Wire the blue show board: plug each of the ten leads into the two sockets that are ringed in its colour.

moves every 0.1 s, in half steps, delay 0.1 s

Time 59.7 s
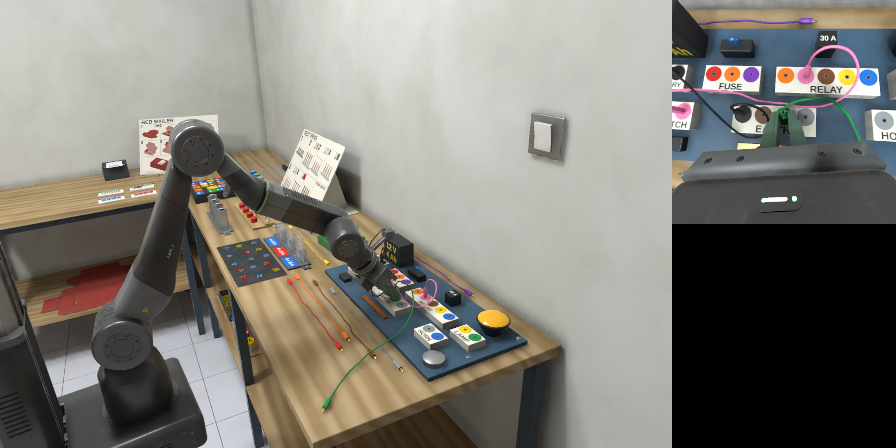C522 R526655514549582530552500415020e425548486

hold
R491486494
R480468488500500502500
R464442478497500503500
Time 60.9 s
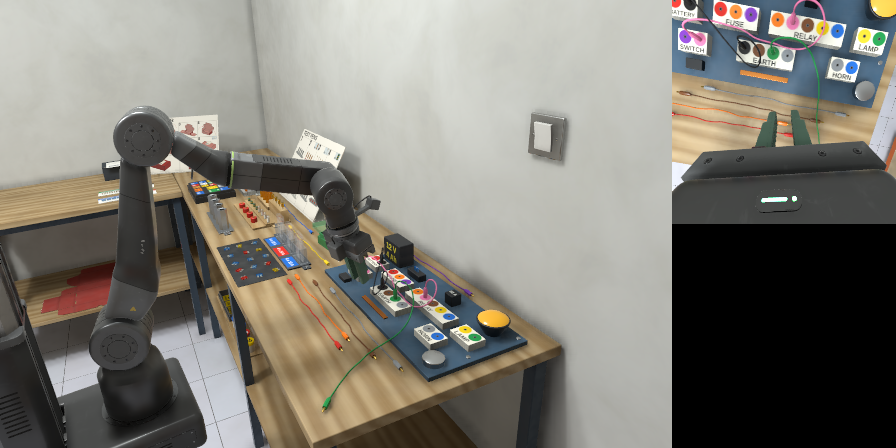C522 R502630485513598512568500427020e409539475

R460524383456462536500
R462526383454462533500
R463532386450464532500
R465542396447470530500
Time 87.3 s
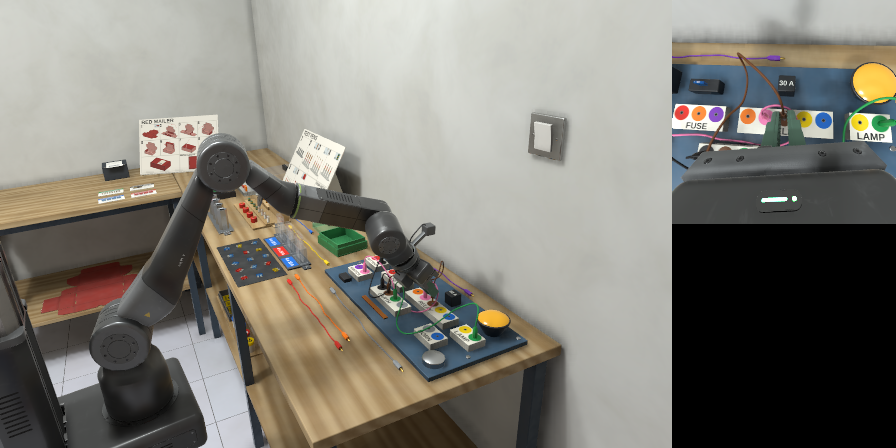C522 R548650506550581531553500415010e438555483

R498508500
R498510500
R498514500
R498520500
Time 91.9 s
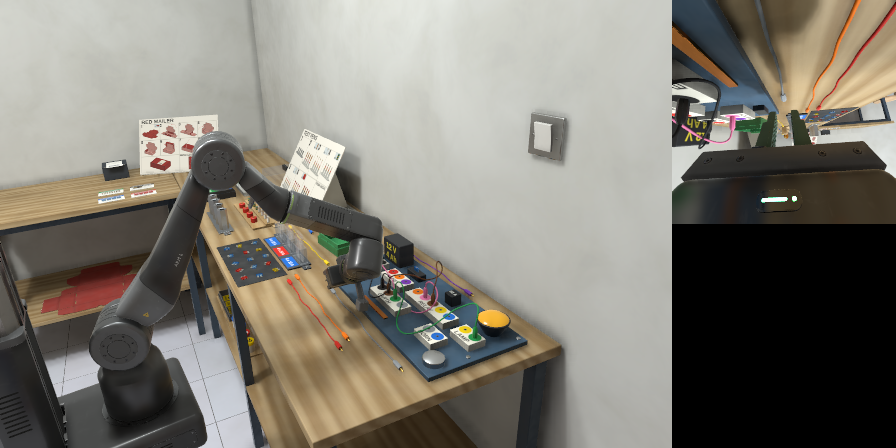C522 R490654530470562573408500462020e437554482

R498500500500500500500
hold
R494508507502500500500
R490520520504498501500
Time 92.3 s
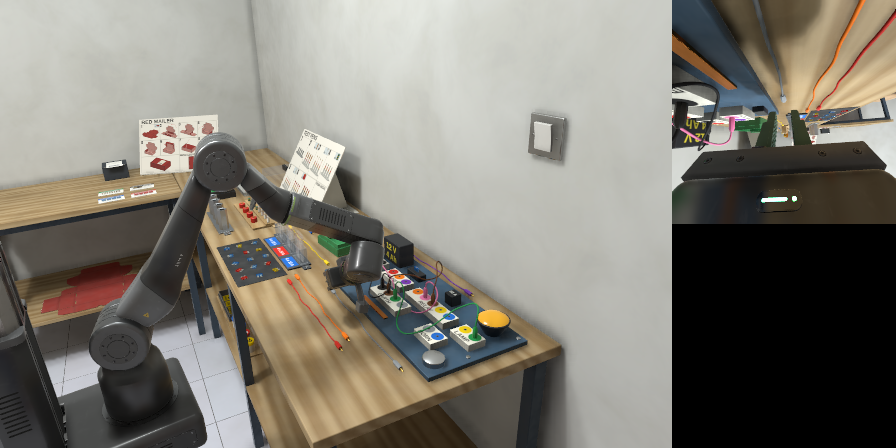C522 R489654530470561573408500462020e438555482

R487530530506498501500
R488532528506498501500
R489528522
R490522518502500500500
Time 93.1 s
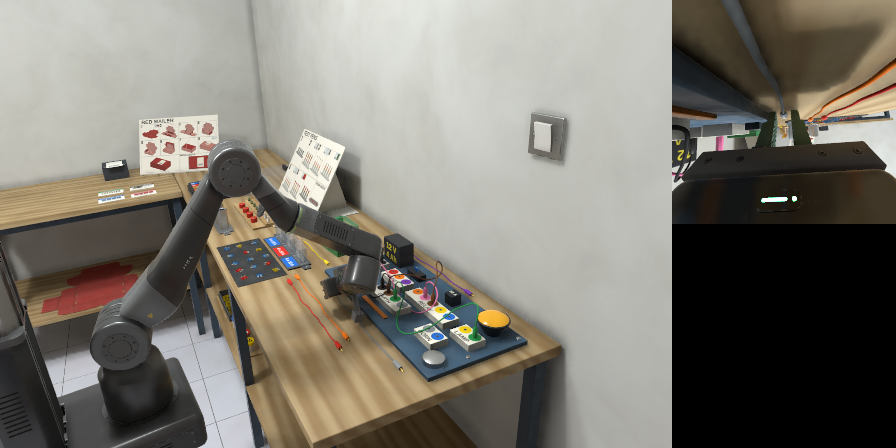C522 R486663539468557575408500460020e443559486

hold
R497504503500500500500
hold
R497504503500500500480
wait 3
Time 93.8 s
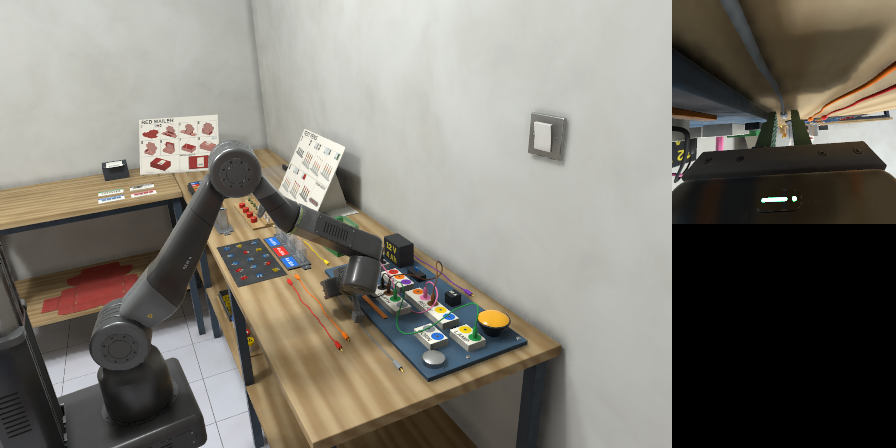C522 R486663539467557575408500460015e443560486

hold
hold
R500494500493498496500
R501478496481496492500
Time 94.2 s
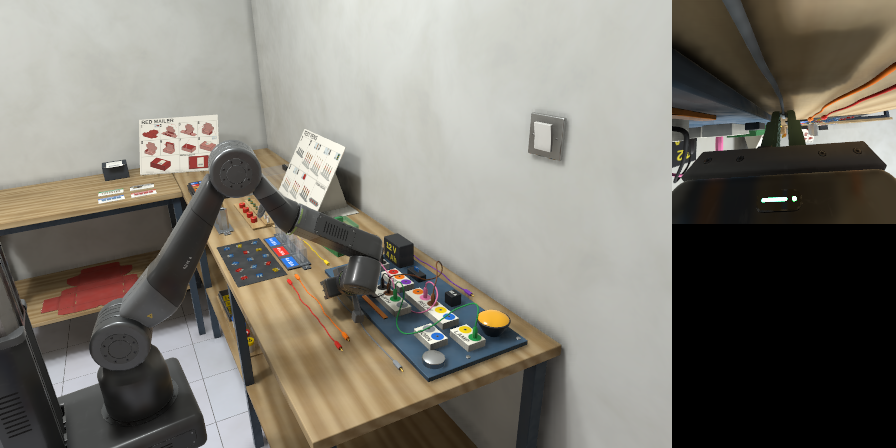C522 R486663539467558574408500460010e442559487

R506456489468490485500
R511442478456478478500
R516444471452468473500
R524452464457458470500
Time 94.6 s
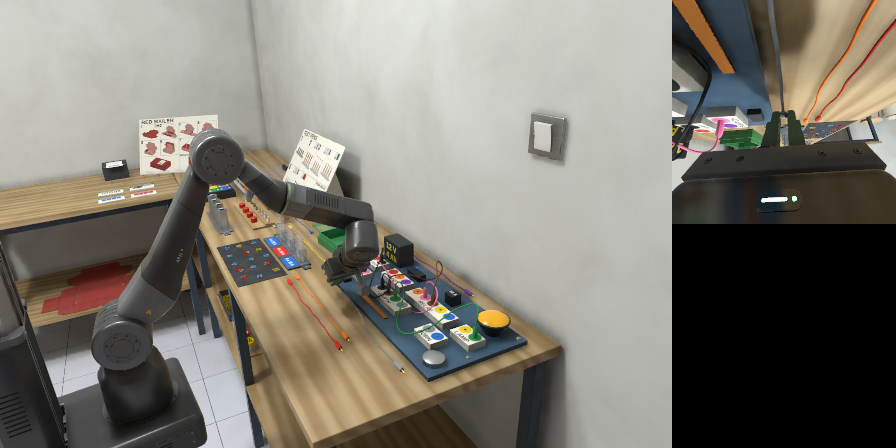C522 R489653535468581550415500447010e432552490

R527460459462452469500
R528464457466450468500
R528466455470450467500
R528466453475448466500
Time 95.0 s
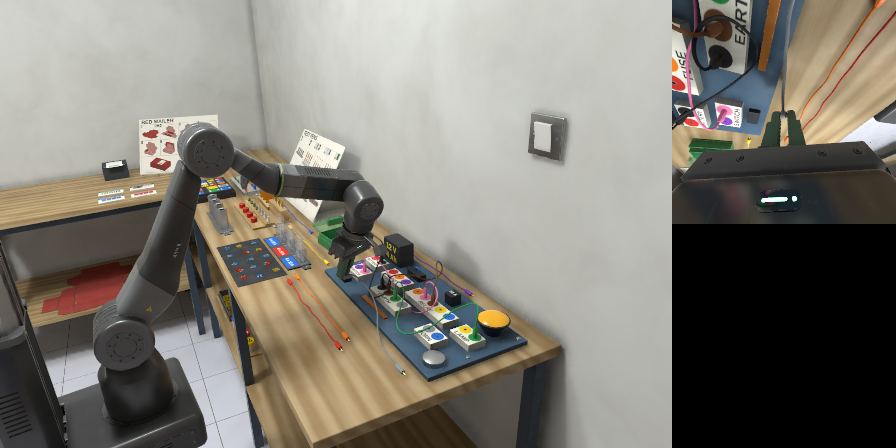C522 R495645526477596518439500421010e426550493

R530466455477448462500
R528466455480448461500
R528468457484450460500
R528468455489450457500
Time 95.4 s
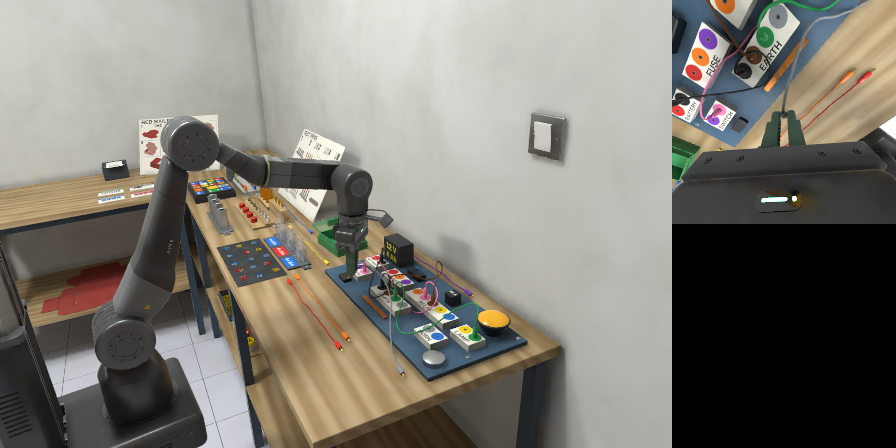C522 R501638517502600499473500404010e418545491

R528466455493448456500
R528466455497448456500
R530468455501450457500
R533472458505452458500
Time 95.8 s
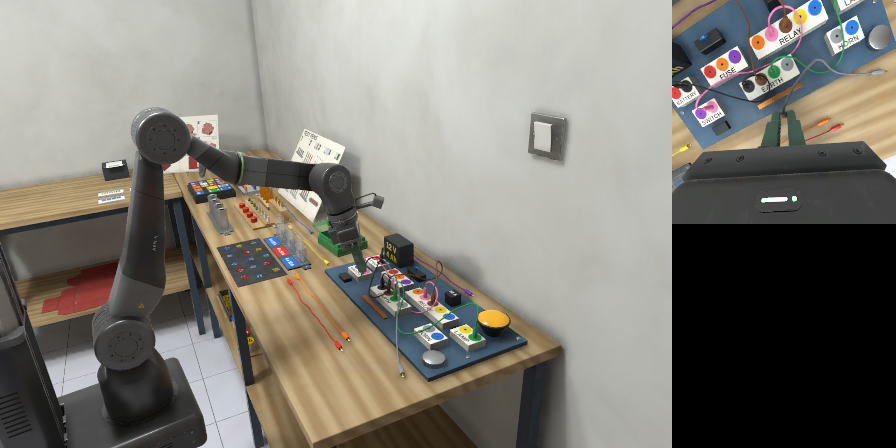C522 R508632507533594504511500401010e407540483

R540488468508456463500
R549514480509462469500
R555538493507472477500
R552552505505484487500
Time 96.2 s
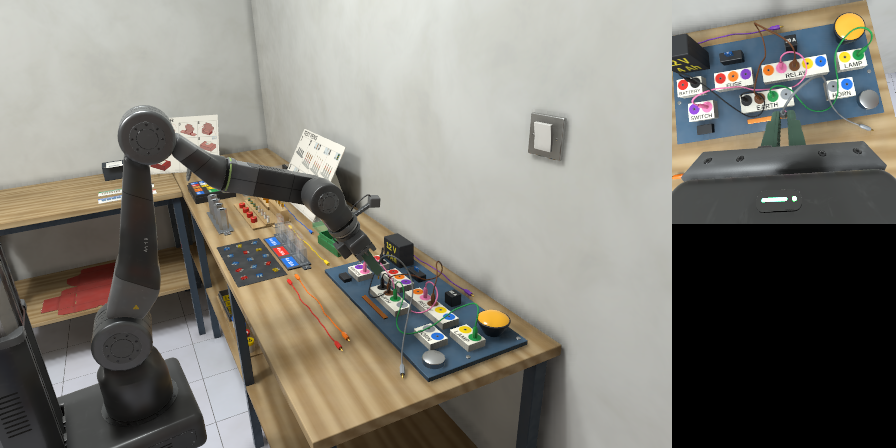C522 R518634503551584521538500407010e408540479

R544556514
R534554515
R524546513
R518536510500500498500
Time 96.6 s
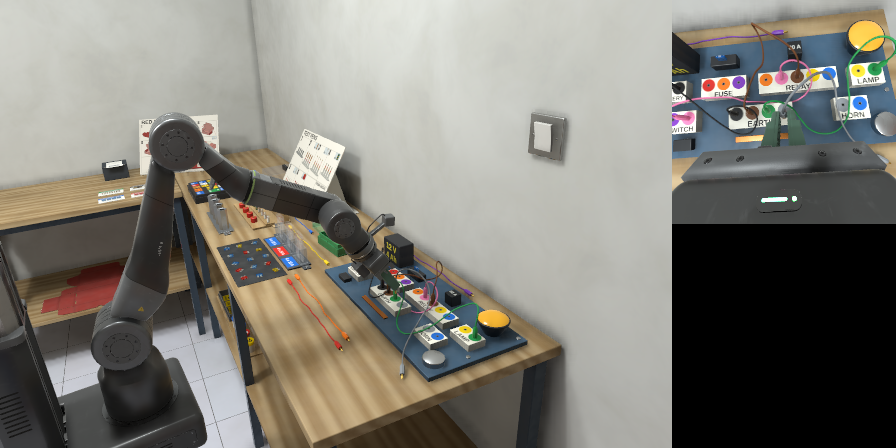C522 R526645505552583523540500409010e420544483

R513528507
R509522504
R505514503
hold
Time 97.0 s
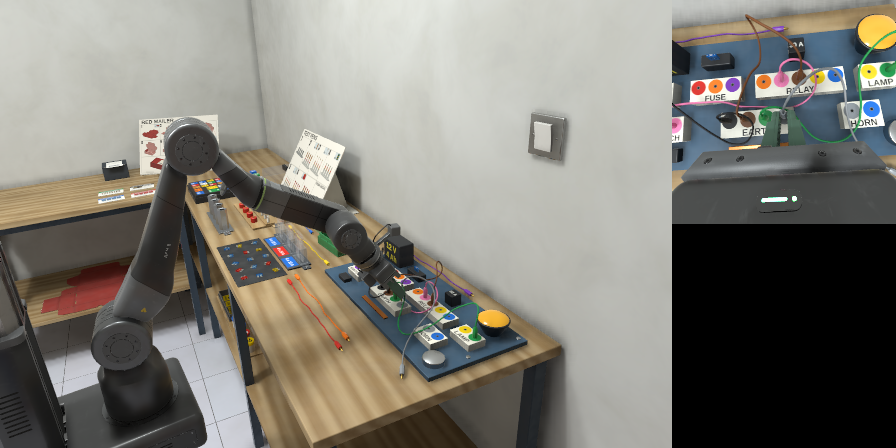C522 R529650507552582523540500409010e424547484

hold
hold
R498502498
R498506498
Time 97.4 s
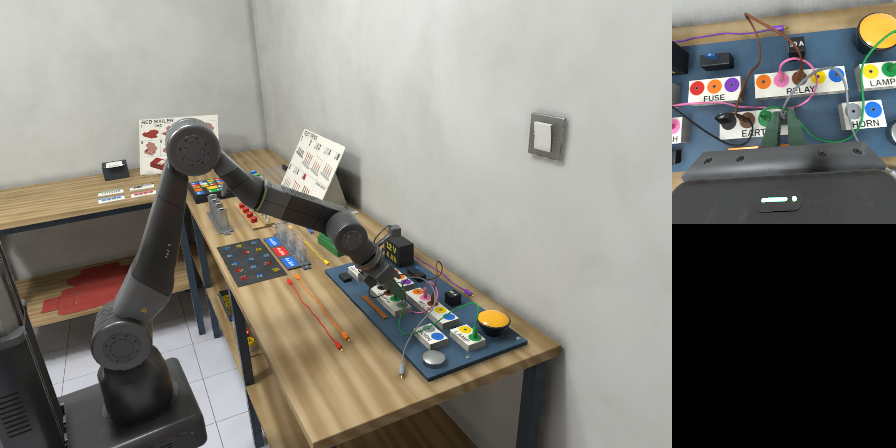C522 R529651507552582523540500409010e424547484

R496508499
R496510499
R498514500
R500520500
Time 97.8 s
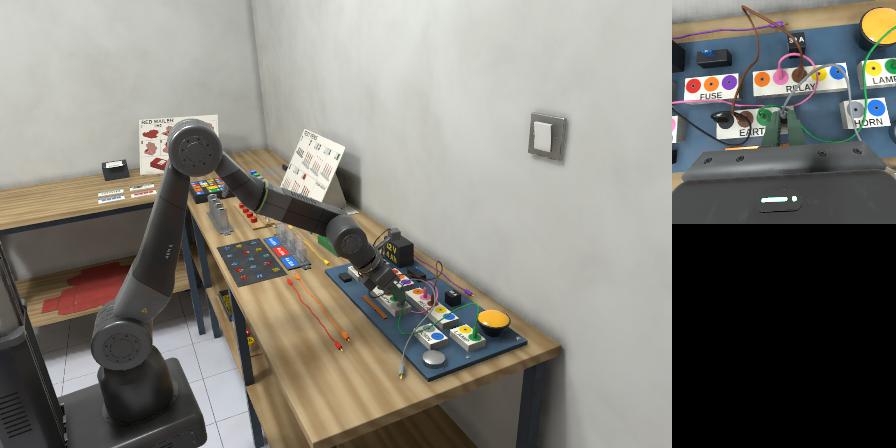C522 R529653506552582523540500409010e425548485

R500524500
R500530500
R498526500
R496520499
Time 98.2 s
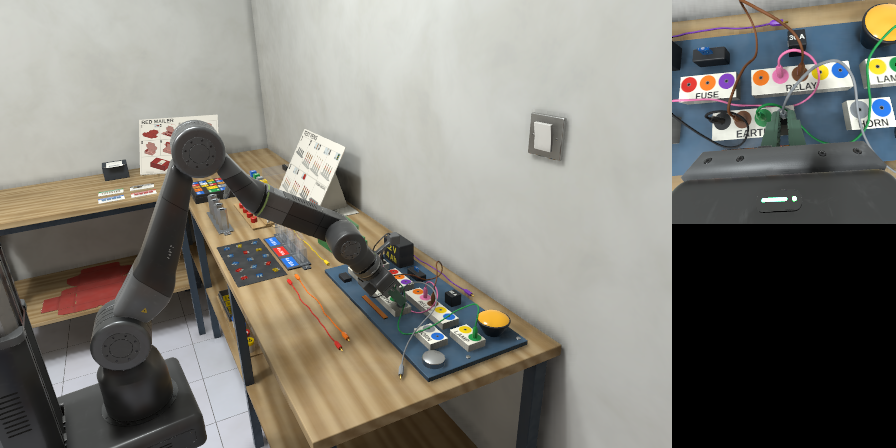C522 R529655507554581523540499409010e427548485

R496512499
R496502499
R496500499
hold
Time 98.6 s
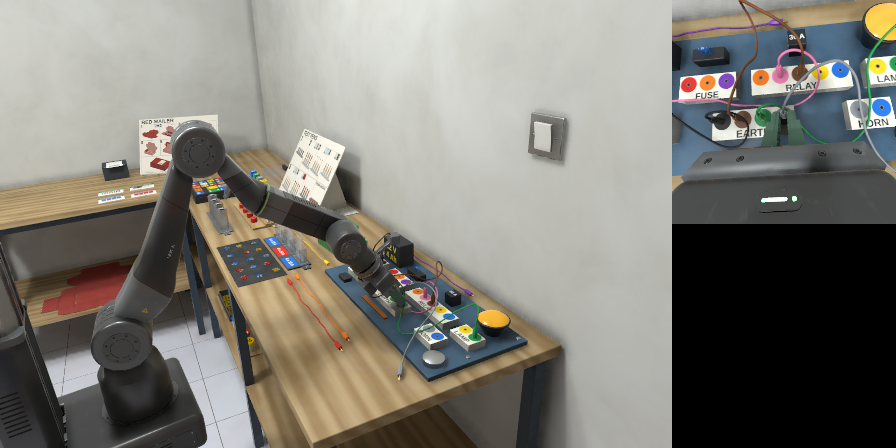C522 R529655507553582523540500408010e426548485

hold
hold
hold
R496500499500500502510
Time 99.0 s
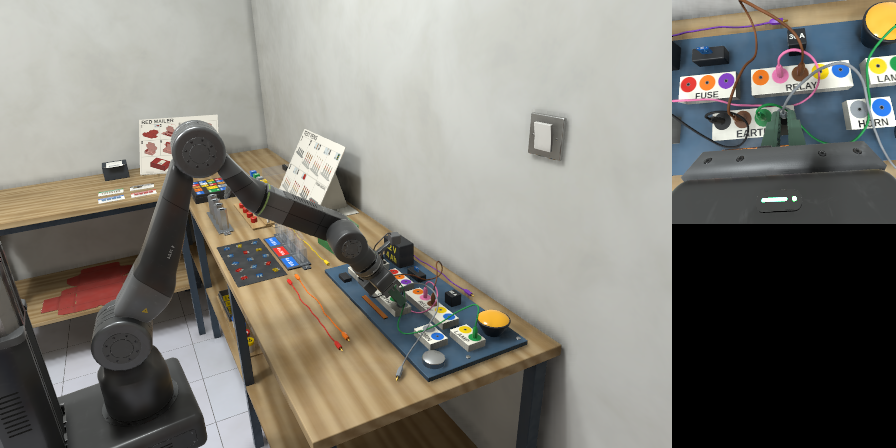C522 R529655507553582523540500408010e426548485

hold
hold
hold
R498498500
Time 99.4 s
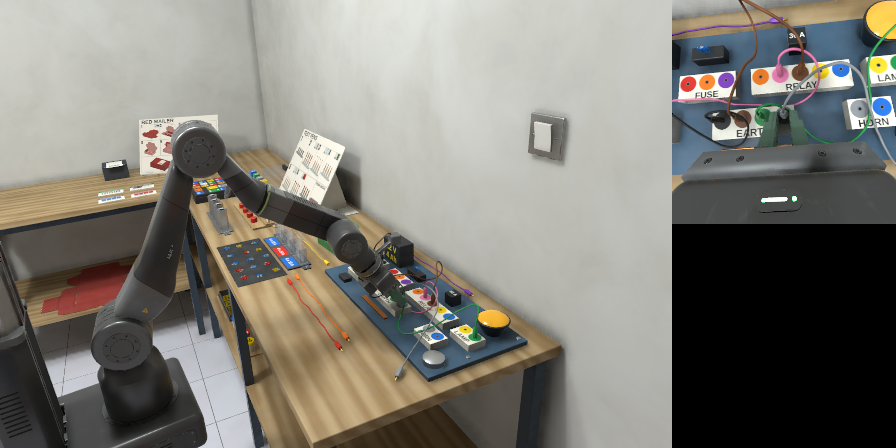C522 R528655506552582523540500408020e426548485

hold
R498496498
R487480493
R472456488500500502500
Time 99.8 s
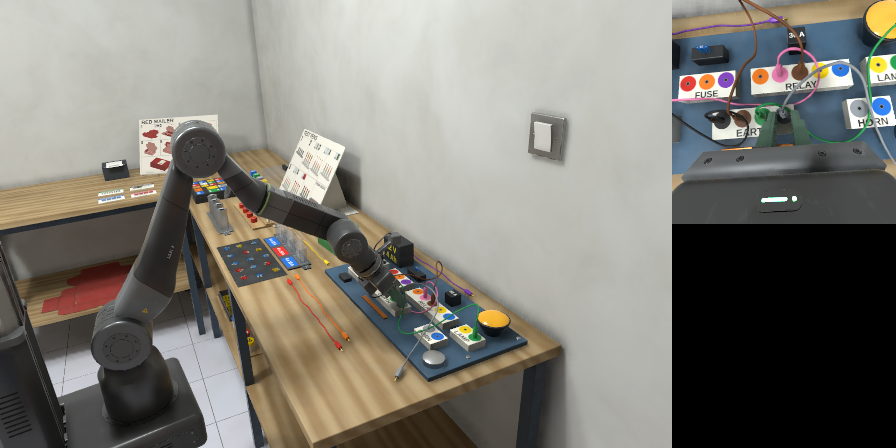C522 R528654506552582523540500408020e425547485

R453426480499498506500
R441408471496498511500
R439404460490492520500
R445414449483484531500
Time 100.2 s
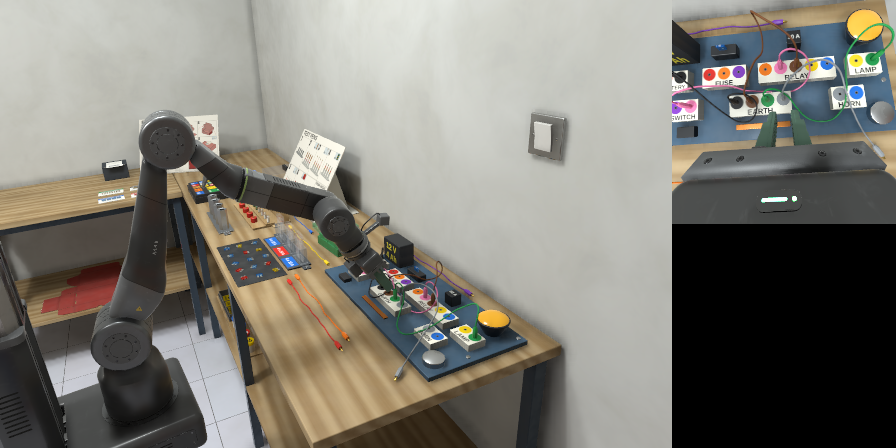C522 R517637500544587521543500410020e410540479

R470448440477472540500
R495482436472462545500
R514508434468456544500
R520518433467454542500
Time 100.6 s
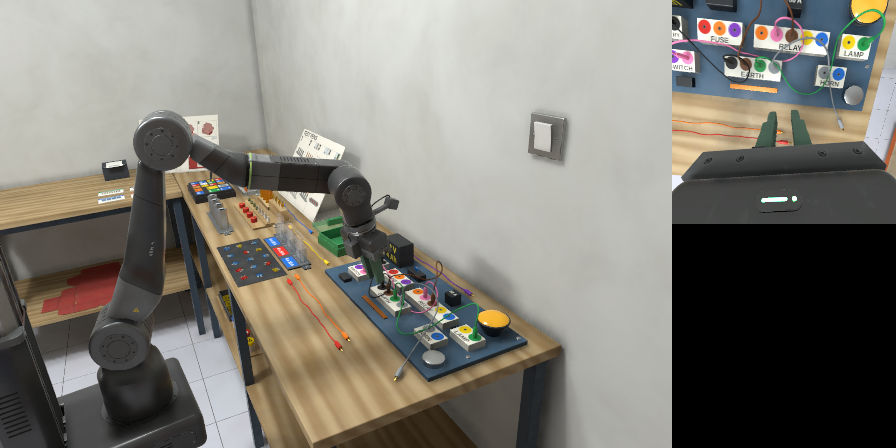C522 R514630487512599510564500423020e419543477

R522522433463454537500
R522524433458454532500
R520526435455456529500
R519530439451458526500
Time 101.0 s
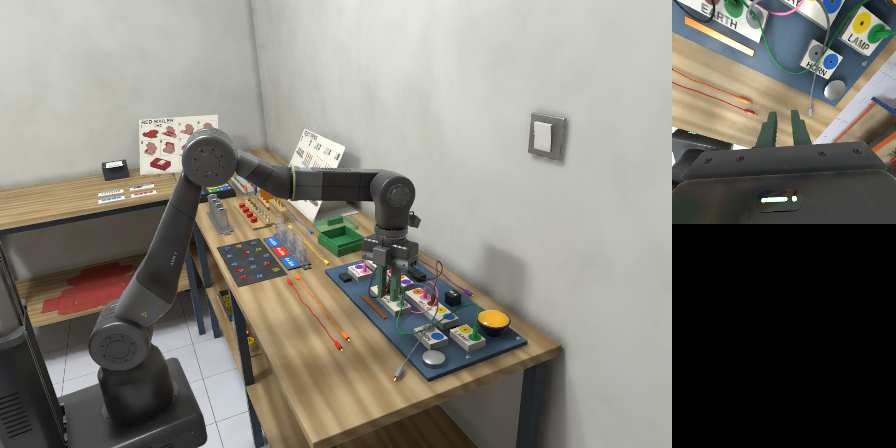C522 R519636473488597481586500449020e437554481

R518542445449466526500
R514552452446474523500
R512556464451484518500
R507552475458492514500
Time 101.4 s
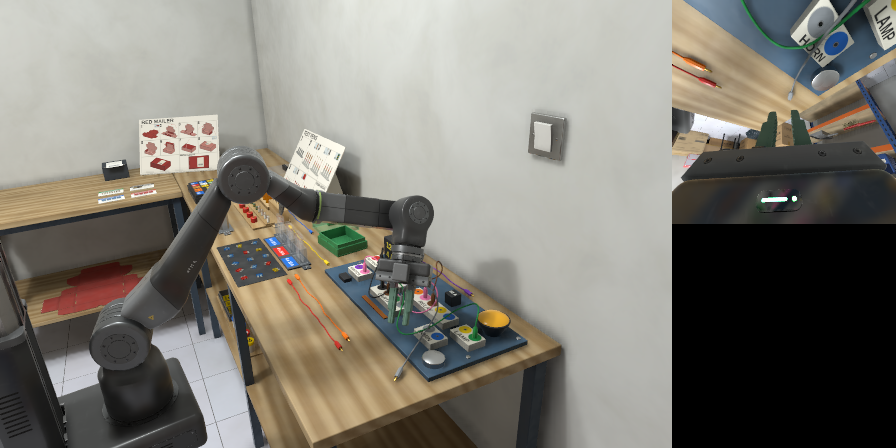C522 R523646462480581445594501467020e449566487

R504544482467496509500
R503532488474498507500
R499516494
R498506498496500501500
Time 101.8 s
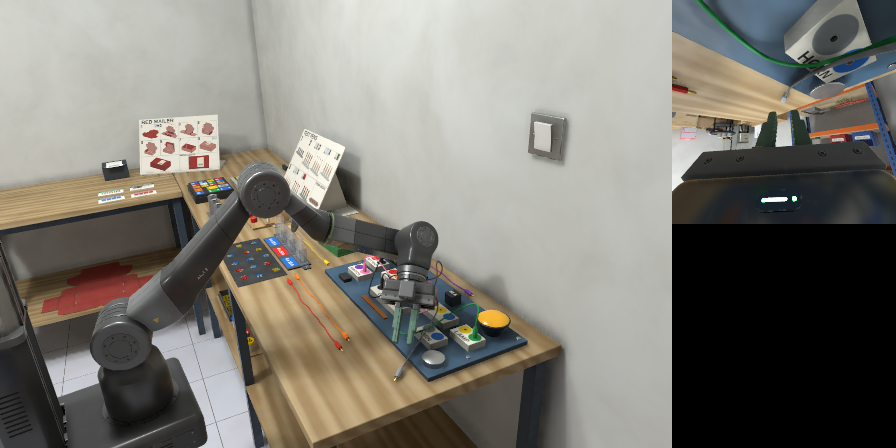C522 R524653460476568430595501468020e456574490

hold
hold
R498506489505514497500
R496518479509528494500
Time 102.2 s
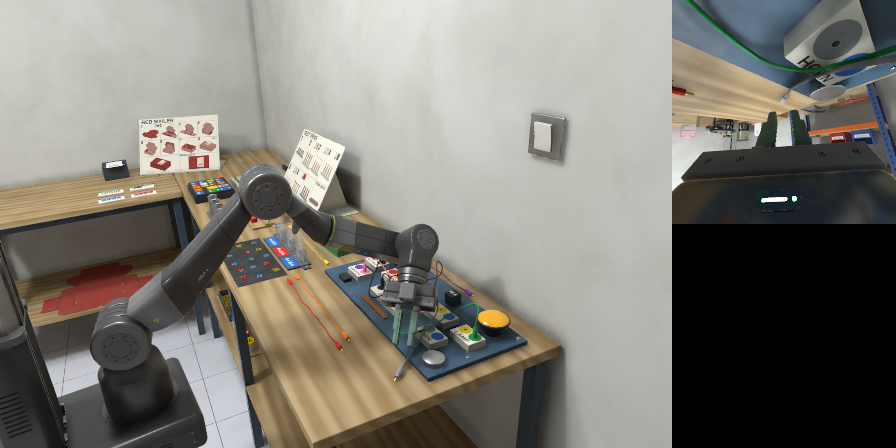C522 R524654459474569432594500465020e457574490

R492528472507530495500
R487534473502522498500
R487532477500512500500
R488530481500506500500
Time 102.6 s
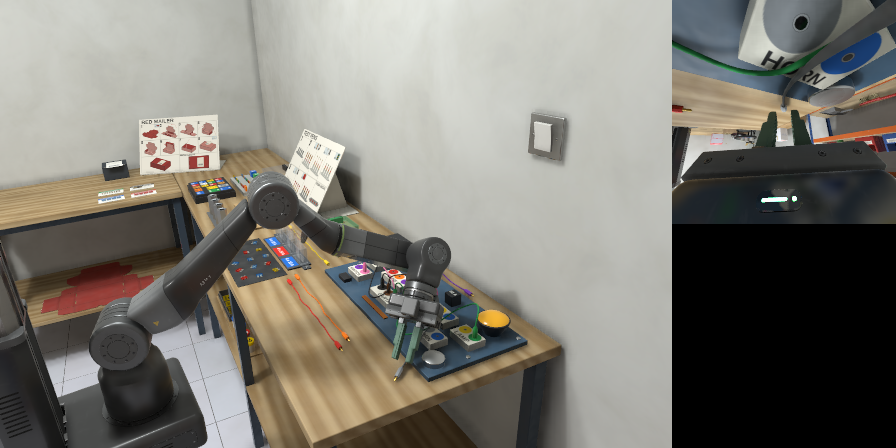C522 R522661453465571439587500450020e461578485

R491522486
R492514490
R495506495
hold
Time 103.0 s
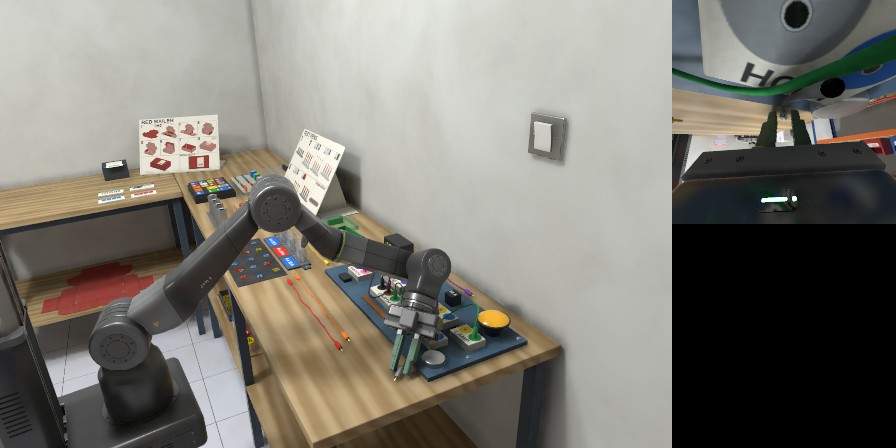C522 R521664451464571439586500449020e461579485

hold
R497504497500500500480
hold
hold
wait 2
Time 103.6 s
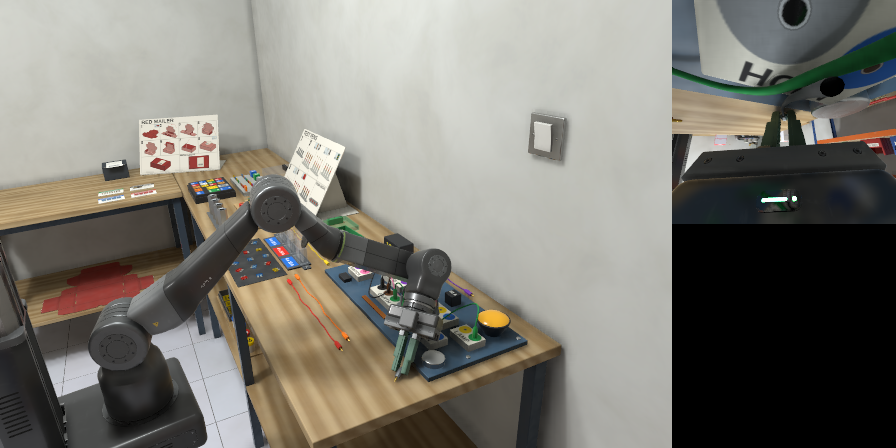C522 R521664451464571440586500449010e461579484

hold
R496494499505500495500
R498476502517502489500
R498450508533508480500
R499432516547514471500
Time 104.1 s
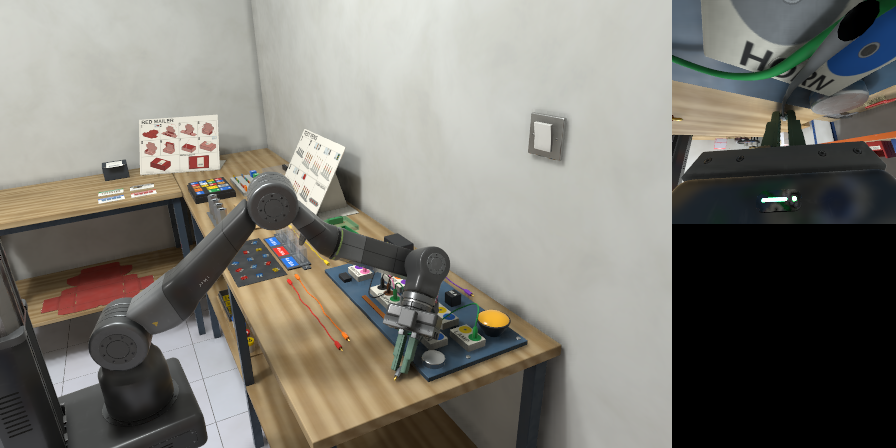C522 R521661451467577446585500448010e457572481

R499426524553520462500
R502428531552524460500
R502432537550528459500
R502436539548532459500
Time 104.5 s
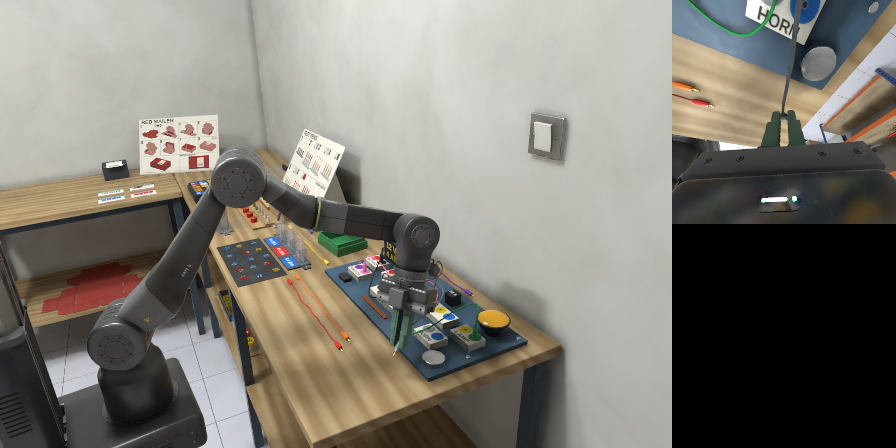C522 R522646457486597482576499435010e441556473

R501436541544532456500
R501436541541532453500
R504440540537532451500
R508448541533532450500
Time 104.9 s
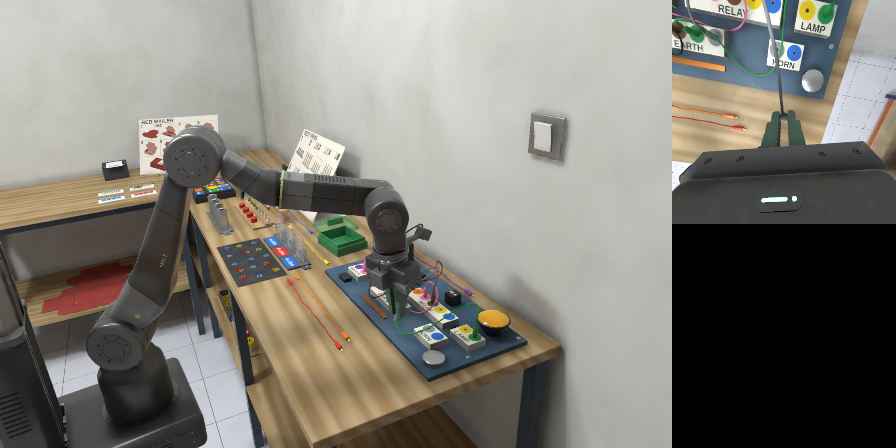C522 R522633465518597513558500419010e422544469

R521474543526528454500
R541512546520522463500
R553546540511512476500
R551560529504506489500
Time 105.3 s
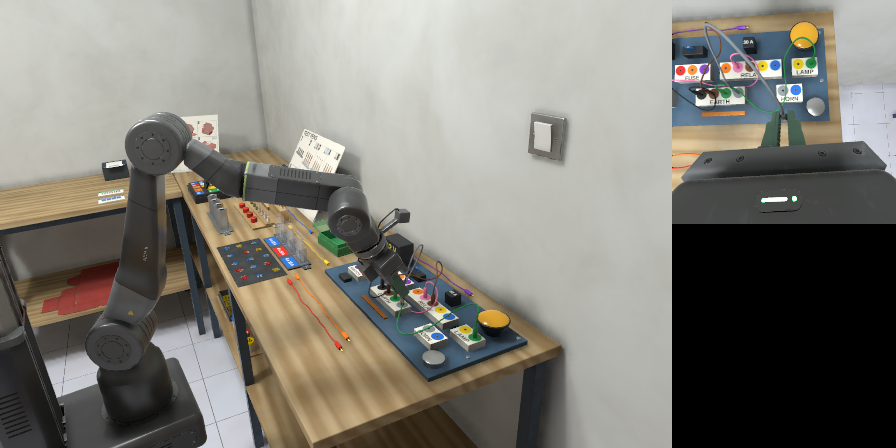C522 R529631474549584523542500409010e418542470

R542560521
R533556517
R526548514
R520540510
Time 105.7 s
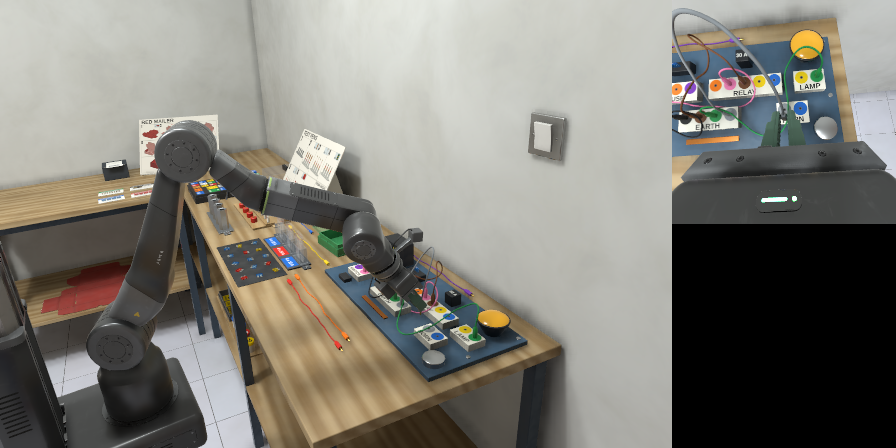C522 R538644479552582523541500409010e429548473

R515530507
R509522506
R505512503
R500506502
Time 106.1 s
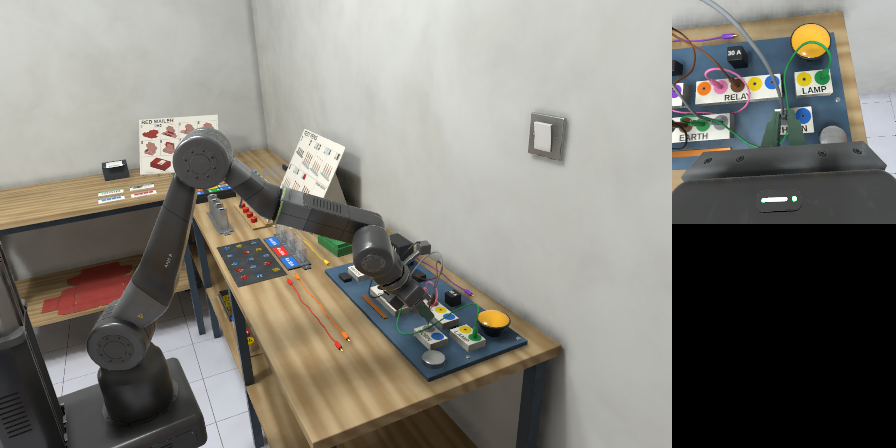C522 R541650480552582523541500409010e433551474

hold
hold
hold
R500500502
R502504502
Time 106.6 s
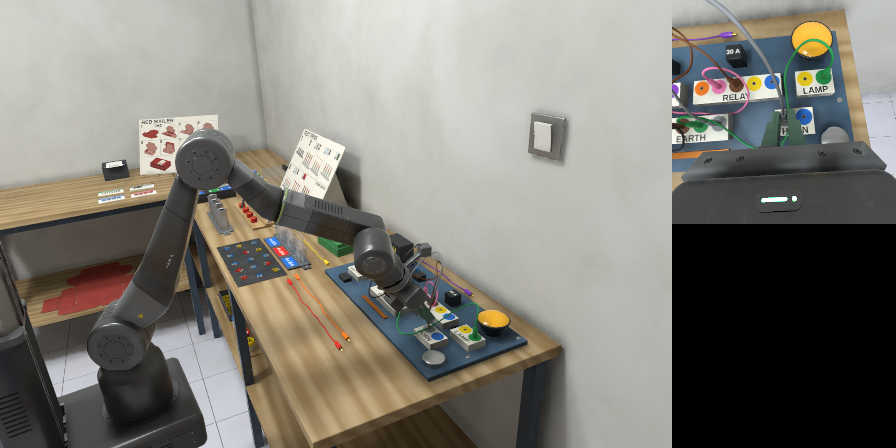C522 R541651480552582523541500409010e433551474

R500506502
R498508500
R498514500
R498520500
